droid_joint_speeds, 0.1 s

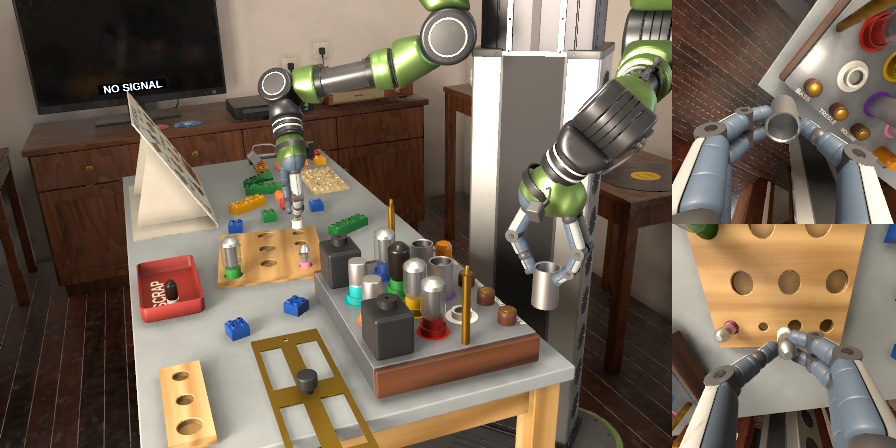R joints 70 -21 101 36 -97 65, 211 -389 101, -1 0 -100, -72 -69 0, 9, tips 0 -13 145, 12 14 146, -12 13 147. L joints 0 -14 102 40 -93 83, 355 147 138, 0 0 -100, -13 -99 0, 28, tips 0 23 145, 12 -22 146, -12 -22 146. Torso joints 824. Base. Camera 1225 349 570, -78 -50 -38, -52 85 -6

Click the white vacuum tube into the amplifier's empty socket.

[-0.89, -0.03, 0.34, 0.15, 0.21, 0.74, 1.00, 0.000, 0.005, -0.009, 0.000, -0.023, -0.017, 0.000, -0.018, -0.019, 0.00, 0.00, 0.00, 0.00, 0.00, 0.00, 0.90, 0.000, 0.000, 0.000, 0.000, 0.000, 0.000, 0.000, 0.000, 0.000, 0.000, 0.000, 0.000, 0.00]
